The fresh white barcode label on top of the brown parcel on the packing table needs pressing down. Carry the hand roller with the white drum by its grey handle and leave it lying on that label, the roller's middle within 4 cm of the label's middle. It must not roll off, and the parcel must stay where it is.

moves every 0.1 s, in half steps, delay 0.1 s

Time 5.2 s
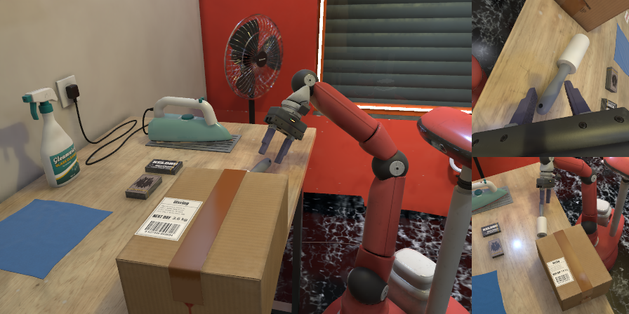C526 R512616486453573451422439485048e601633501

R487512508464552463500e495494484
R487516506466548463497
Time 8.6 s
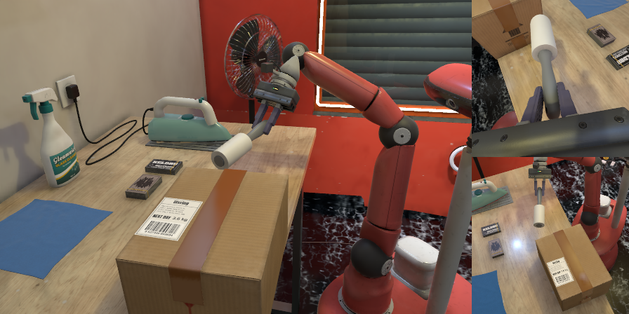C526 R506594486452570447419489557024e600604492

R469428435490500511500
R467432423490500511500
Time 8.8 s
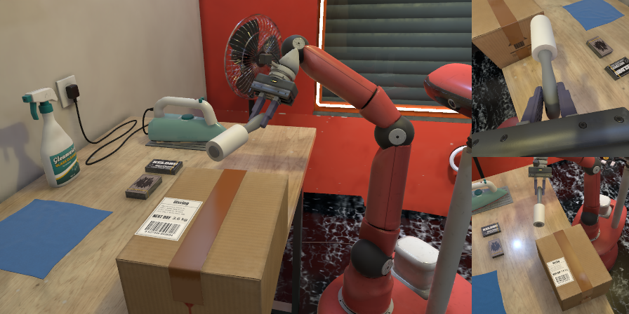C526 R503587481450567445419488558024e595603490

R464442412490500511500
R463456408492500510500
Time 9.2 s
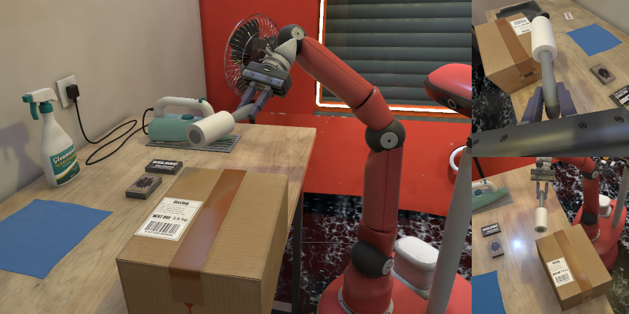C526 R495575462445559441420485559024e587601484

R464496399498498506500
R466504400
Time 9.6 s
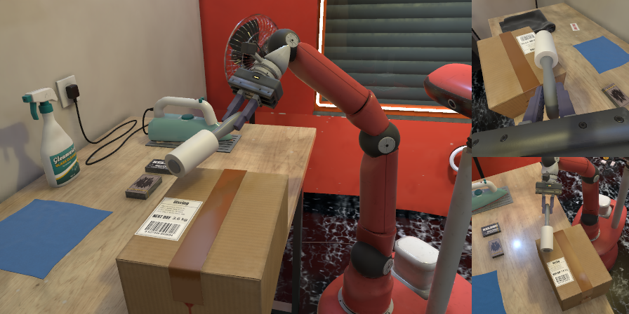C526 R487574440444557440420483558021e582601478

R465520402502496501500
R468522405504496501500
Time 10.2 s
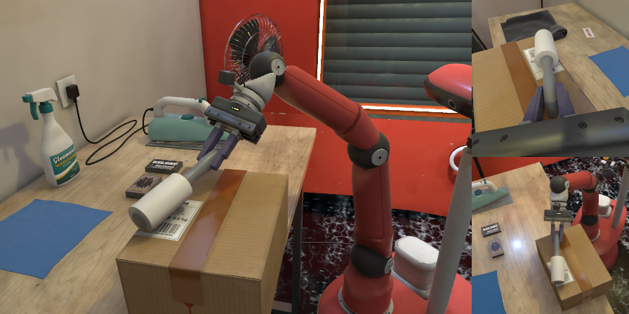C526 R477581410446559440418480554021e571602466

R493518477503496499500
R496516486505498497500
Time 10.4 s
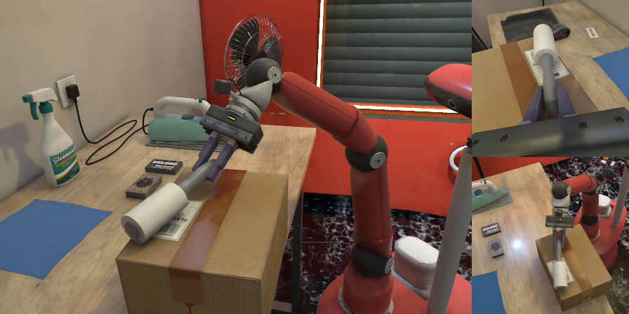C526 R475583405446560440418479553021e570603464

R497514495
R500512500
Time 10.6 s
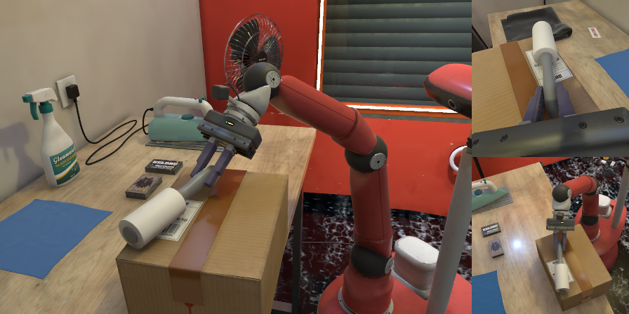C526 R474585403447561441417479552021e569603463

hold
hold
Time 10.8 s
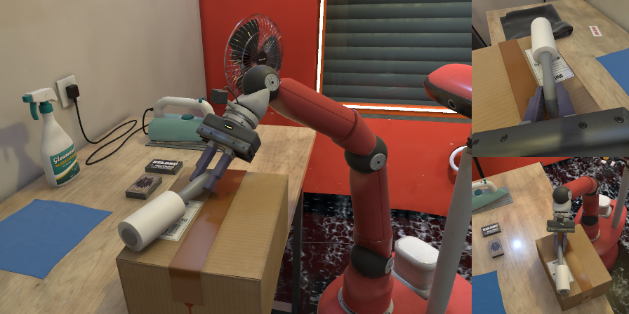C526 R474586403447561441417479552021e570603463

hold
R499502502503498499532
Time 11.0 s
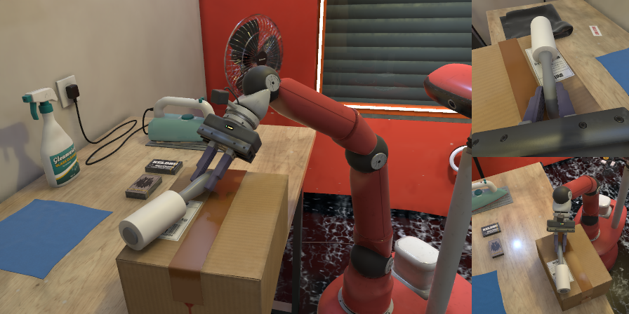C526 R474586403447561441417479552021e570603463

hold
hold
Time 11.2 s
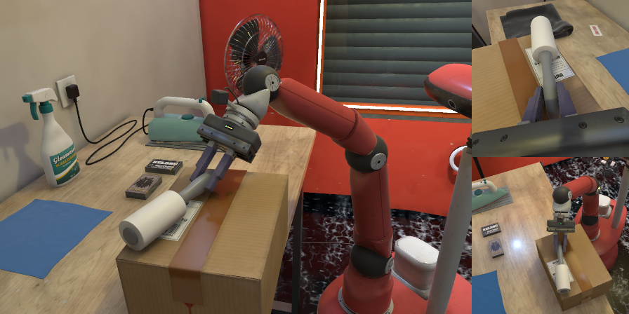C526 R474587403448562441417479551031e569603463

hold
R503494505
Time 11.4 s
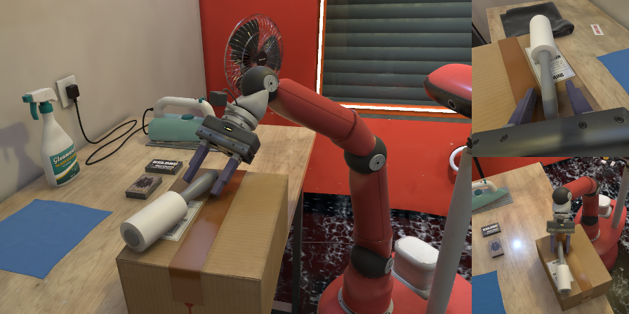C526 R474587402448562441417479551053e569603463

R506484506
R511472510
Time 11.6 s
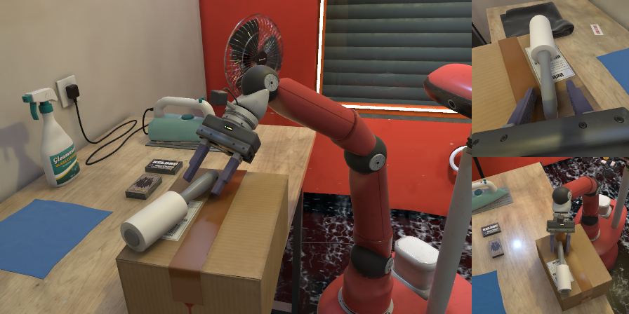C526 R474587403448562441417479551053e569603463

R520462517
R530456525501500498525
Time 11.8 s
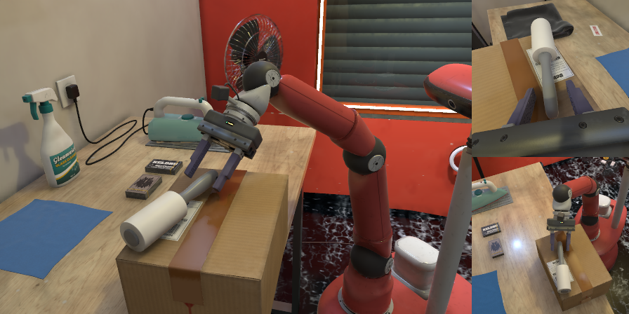C526 R475584403448562441417479551053e568603462

R544452534
R554454539500500500540
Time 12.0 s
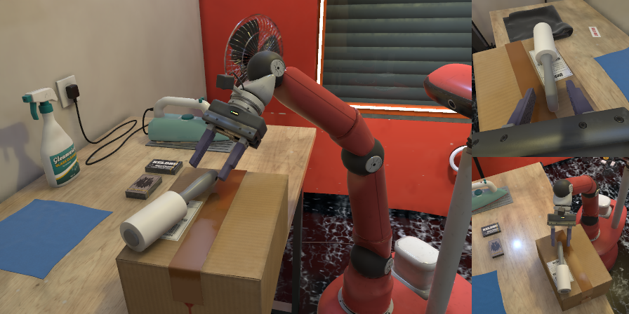C526 R478579406448563442417479551053e567604462

R563460540499500502536
R561468537500500500529
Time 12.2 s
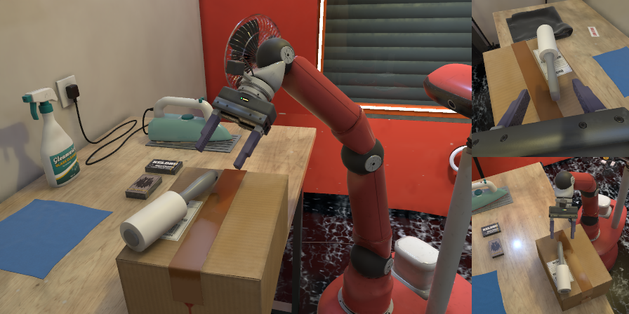C526 R484574410448563442417479551081e568603463

R547476529498500499500
R532486519
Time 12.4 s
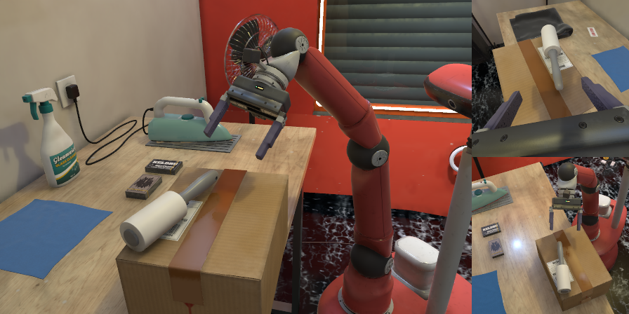C526 R491571414448562442417479551110e572602467

R518494510
R505498504
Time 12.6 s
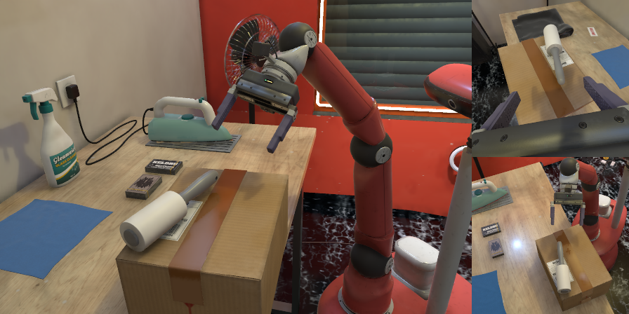C526 R495569416448562441417479551110e575602469

hold
hold
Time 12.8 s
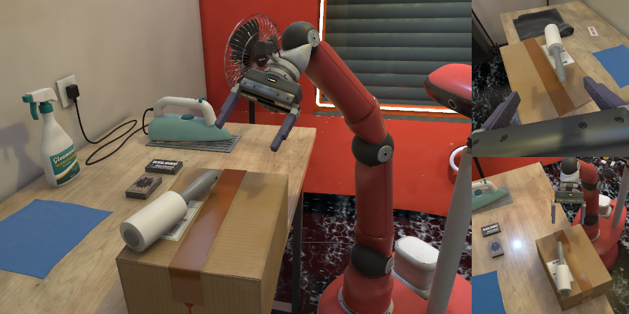C526 R495569416448562441417479551110e575602469

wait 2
R501498504
R502496507
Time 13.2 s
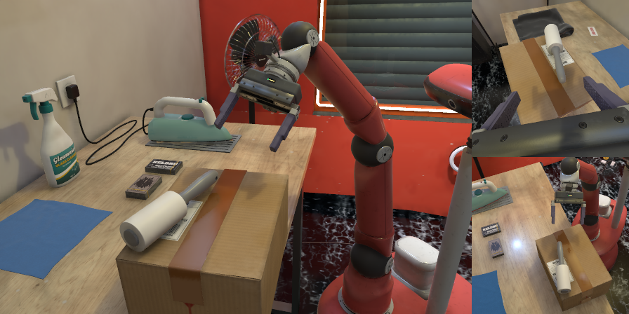C526 R495569416448562441417479551110e575602469

hold
hold
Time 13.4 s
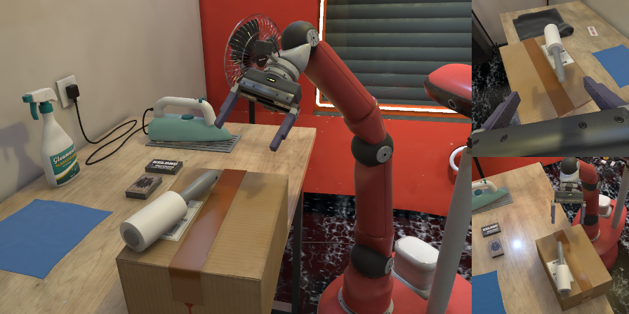C526 R495569416448562441417479551110e575602469

hold
hold
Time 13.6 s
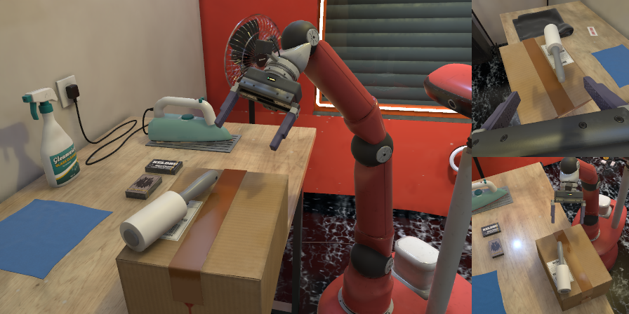C526 R495569416448562441417479551110e575602469

hold
hold
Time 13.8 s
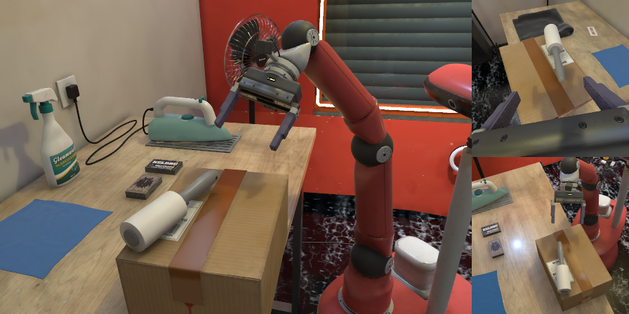C526 R495569416448562441417479551110e575602469

hold
hold
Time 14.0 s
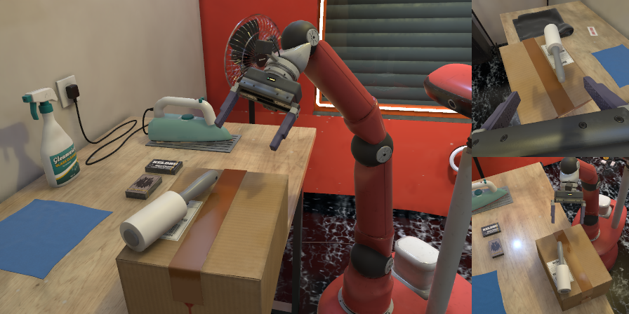C526 R495569416448562441417479551110e575602469

hold
hold
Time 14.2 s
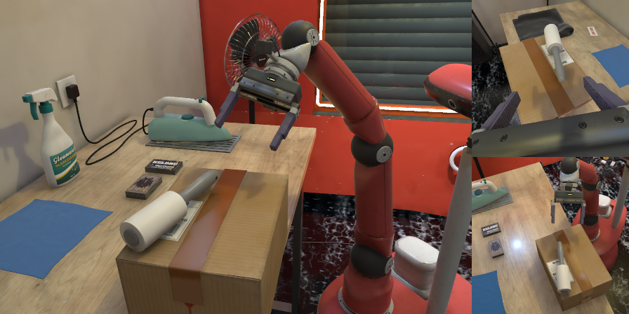C526 R495569416448562441417479551110e575602469

done
